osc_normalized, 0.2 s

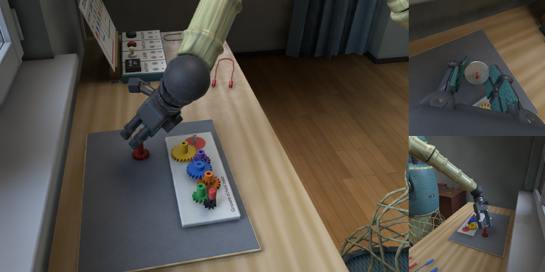R 819 -102 85, 49 -37 -79, -60 -80 0, 47. Camera 701 621 619, -4 -79 -61, -100 4 0

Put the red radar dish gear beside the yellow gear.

[-0.009, -0.005, 0.053, 0.001, 0.001, 0.013, 0.20]
